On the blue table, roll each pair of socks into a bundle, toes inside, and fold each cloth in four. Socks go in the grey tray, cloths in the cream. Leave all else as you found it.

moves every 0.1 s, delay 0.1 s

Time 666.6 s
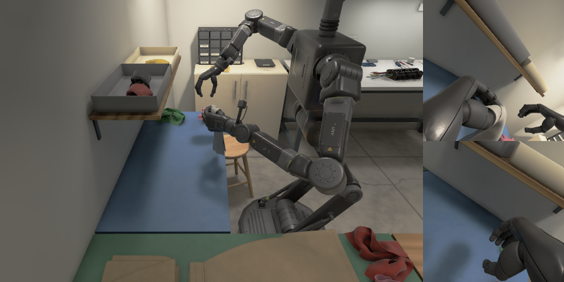C534 R493631552494597479402490485036t514521624i521573625m504573625r487573622l472575609e556560631 L500624494489507599599500511000t516456622i521442625m504444624r487446622l473444609e583627393

hold
hold
hold
hold
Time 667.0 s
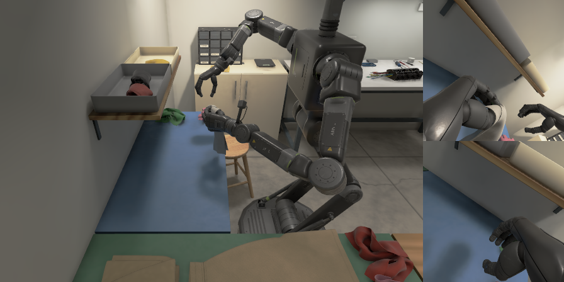C534 R493631552494597479402490485036t514521624i521573625m504573625r487573622l472575609e556560631 L500624494489507599599500511000t516456622i521442625m504444624r487446622l473444609e583627393

hold
hold
hold
hold
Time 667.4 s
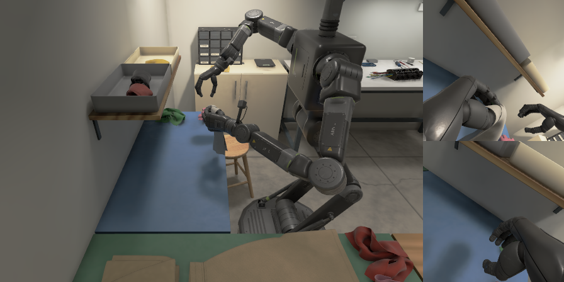C534 R493631552494597479402490485036t514521624i521573625m504573625r487573622l472575609e556560631 L500624494489507599599500511000t516456622i521442625m504444624r487446622l473444609e583627393

hold
hold
hold
hold
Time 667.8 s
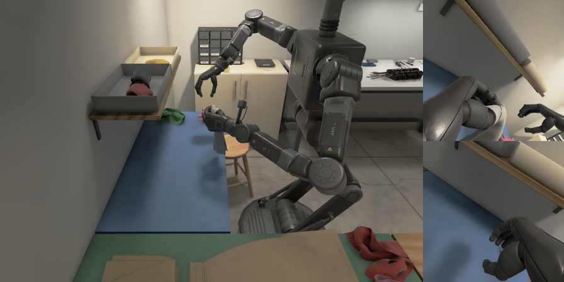C534 R493631552494597479402490485036t514521624i521573625m504573625r487573622l472575609e556560631 L500624494489507599599500511000t516456622i521442625m504444624r487446622l473444609e583627393

hold
hold
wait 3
L496507499499500500500
L491515499498500500500
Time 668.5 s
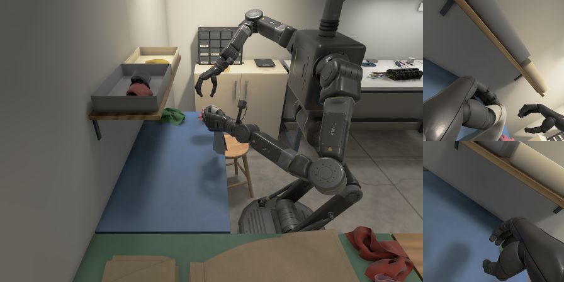C534 R493631552494597479402490485036t514521624i521573625m504573625r487573622l472575609e556560631 L500624494489507599599500511000t516456622i521442625m504444624r487446622l473444609e583627393

L489518499498500500500
L489518498498500500500
L489518498498500500500
L489518498498500499500
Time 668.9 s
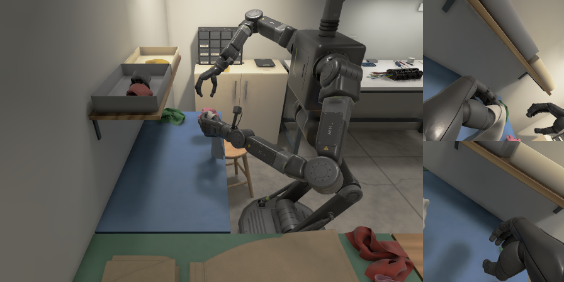C534 R493631552494597479402490485036t514521624i521573625m504573625r487573622l472575609e556560631 L496630494489510599599501511000t516456622i521442625m504444624r487446622l473444609e580627394

L485516498
L482514498499499500500
L480513498
L480513498
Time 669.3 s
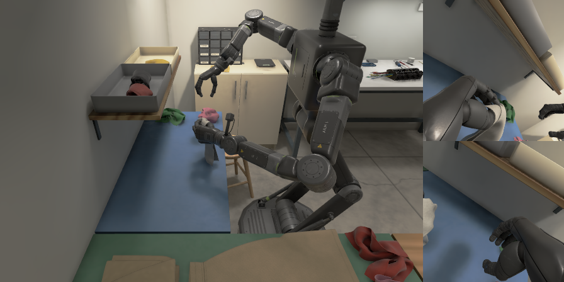C534 R493631552494597479402490485036t514521624i521573625m504573625r487573622l472575609e556560631 L489639493489512599599500511000t516456622i521442625m504444624r487446622l473444609e575626396

L479512497
L479513497
L479515497
L479517497
